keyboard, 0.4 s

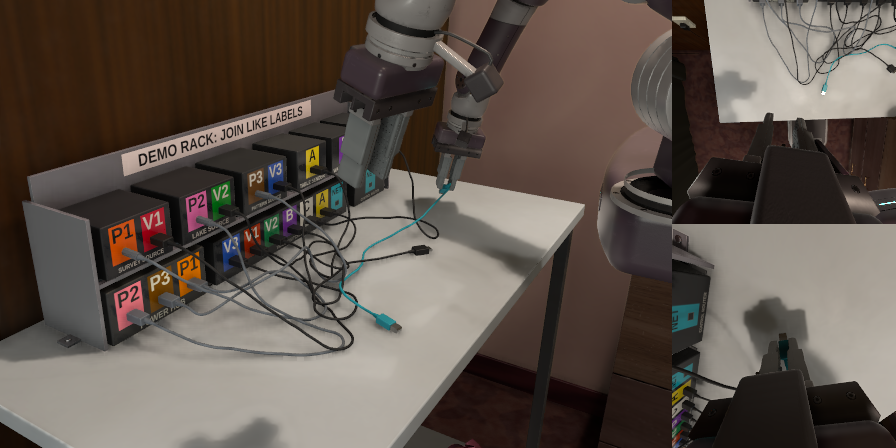R 235 431 1299, -17 98 13, 98 17 4, 14. L 32 196 639, -21 95 21, 69 -1 72, 30. Base. Camera 490, 0 38 93, 100 -1 0

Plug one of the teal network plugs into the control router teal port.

R> a20 r2 w15 i5 q11 j7 x14
